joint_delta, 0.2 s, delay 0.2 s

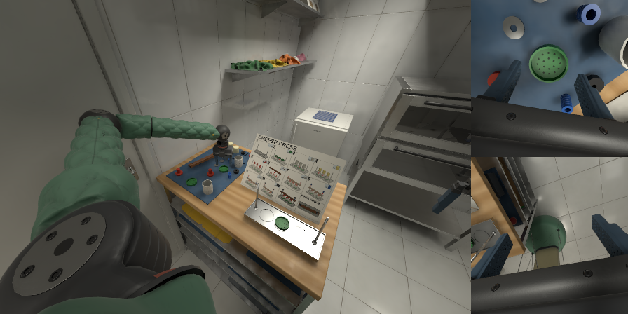R joints 92 53 -81 118 -84 98 -114, 669 -213 1200, 0 0 -100, 0 -100 0, 110. L joints 100 81 -116 103 -92 73 56, 653 635 958, 0 0 -100, 57 -82 0, 74. Torso joints 764. Base. Head 42 34. Camera 127 62 1541, 61 55 -57, 67 -74 0

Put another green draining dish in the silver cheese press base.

L472492495491492468502500 B500500500
